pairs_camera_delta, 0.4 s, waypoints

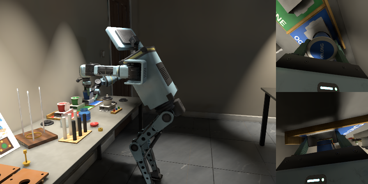R -457 73 2076, -23 78 -59, 96 8 -27, 84. L -475 15 2014, 1 98 22, -50 -18 85, 79. Base. Camera 533, -1 -98 -21

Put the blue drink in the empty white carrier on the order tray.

R: position x=+0 y=+0 z=+0 rotation rx=+0.2 ry=+0.0 rz=+0.0 grip=-4 | L: position x=+0 y=+15 z=+3 rotation rx=-0.1 ry=-6.4 rz=-1.4 grip=-4
